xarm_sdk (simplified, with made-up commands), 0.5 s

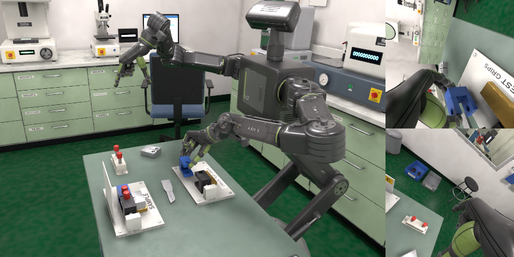R 561 -53 308, 0 0 -100, 100 0 0, 72, tips 15 -12 123, 15 105 124, 6 43 75, -10 40 66, -21 39 60. L 415 134 71, 59 0 -80, 1 100 0, 51, tips 15 -13 124, 24 -79 125, 6 -80 125, -10 -43 56, -22 -42 51. Base. Camera 729 1055 611, -31 -86 -40, -94 33 2
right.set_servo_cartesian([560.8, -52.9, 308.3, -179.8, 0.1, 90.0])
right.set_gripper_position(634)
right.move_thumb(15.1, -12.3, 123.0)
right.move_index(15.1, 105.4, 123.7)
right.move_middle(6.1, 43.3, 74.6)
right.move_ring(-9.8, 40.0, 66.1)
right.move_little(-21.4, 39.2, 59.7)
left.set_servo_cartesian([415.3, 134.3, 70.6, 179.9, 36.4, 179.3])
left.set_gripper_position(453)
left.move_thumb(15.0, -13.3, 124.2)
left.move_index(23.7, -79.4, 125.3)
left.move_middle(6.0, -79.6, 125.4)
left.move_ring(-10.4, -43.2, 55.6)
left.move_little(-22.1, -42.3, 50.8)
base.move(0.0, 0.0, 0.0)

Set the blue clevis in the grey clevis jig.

right.set_servo_cartesian([560.6, -53.0, 308.4, -179.8, 0.1, 90.0])
right.set_gripper_position(635)
right.move_thumb(14.9, -12.0, 123.1)
right.move_index(15.4, 105.6, 124.2)
right.move_middle(6.3, 43.9, 74.9)
right.move_ring(-10.3, 39.9, 65.6)
right.move_little(-21.1, 38.8, 60.0)
left.set_servo_cartesian([412.6, 135.0, 59.3, 180.1, 37.2, 179.9])
left.set_gripper_position(325)
left.move_thumb(16.6, -50.3, 113.5)
left.move_index(22.0, -59.7, 121.5)
left.move_middle(5.9, -60.8, 120.3)
left.move_ring(-10.6, -43.5, 55.5)
left.move_little(-21.7, -42.3, 50.7)
